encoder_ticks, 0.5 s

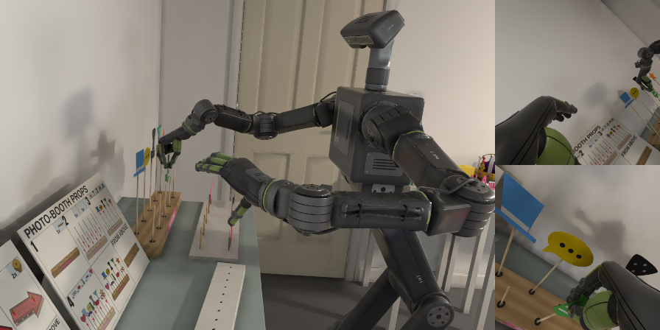R joints 64 34 -58 87 36 -77 49, 629 -197 995, 7 -1 -100, 99 -10 7, 0, tips 15 40 124, 24 51 126, 6 52 125, -10 43 56, -22 42 51. L joints -28 73 31 90 163 -54 -88, 446 423 1107, 55 -56 -62, -43 44 -79, 96, tips 15 12 123, 21 -106 124, 4 -106 125, -13 -107 122, -28 -104 102. Torso joints 470. Base. Camera 452 1234 1371, -6 -97 -24, -100 5 8
2778,2438,1388,3036,2461,1170,2606,0,15,40,124,24,51,126,6,52,125,-10,43,56,-22,42,51,1728,2877,2396,3074,3898,1432,1052,96,15,12,123,21,-106,124,4,-106,125,-13,-107,122,-28,-104,102,470,0,0,2048

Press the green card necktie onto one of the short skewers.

2771,2439,1386,3033,2456,1179,2607,0,16,52,120,22,45,123,6,47,123,-10,42,56,-22,42,51,1728,2877,2395,3074,3898,1433,1052,96,15,12,123,21,-106,124,4,-106,125,-13,-107,122,-28,-104,102,470,0,0,2048
